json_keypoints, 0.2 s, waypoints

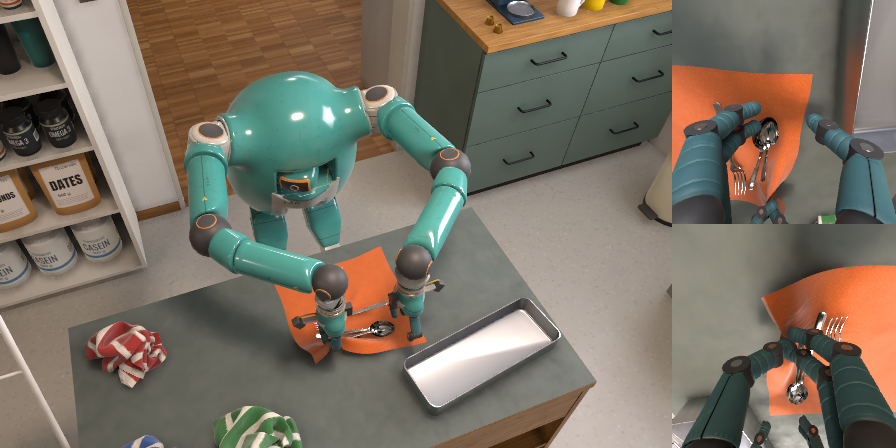R 626 -83 916, -1 1 -100, -100 -1 1, 0, tips 0 3 142, 12 12 145, -12 3 146. L 632 92 912, 0 1 -100, 100 1 0, 50, tips 0 34 145, 12 -33 147, -12 -34 147. Base. Camera 1274 -280 2101, -62 20 -76, 32 95 -1
{"right": {"points": [626.7, -84.0, 1035.6, 636.0, -83.2, 915.5, 616.0, -83.4, 915.6], "thumb": [0.0, 2.7, 142.4], "index": [11.5, 11.9, 145.2], "middle": [-11.5, 2.6, 145.8]}, "left": {"points": [632.5, 91.3, 1032.0, 667.4, 92.3, 911.9, 597.0, 91.8, 912.1], "thumb": [0.0, 34.1, 145.3], "index": [11.5, -33.0, 146.8], "middle": [-11.5, -33.8, 146.8]}, "base": [0.0, 0.0, 0.000]}

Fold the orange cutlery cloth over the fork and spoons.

{"right": {"points": [621.4, -83.1, 1041.9, 630.6, -82.4, 921.9, 610.6, -82.6, 922.0], "thumb": [0.0, 16.5, 134.1], "index": [11.5, 0.1, 140.1], "middle": [-11.5, -11.2, 138.1]}, "left": {"points": [635.3, 82.4, 1044.4, 670.0, 83.4, 924.3, 600.0, 83.0, 924.5], "thumb": [0.0, 34.2, 145.3], "index": [11.5, -32.8, 146.8], "middle": [-11.5, -33.5, 146.9]}, "base": [0.0, -0.1, 0.000]}
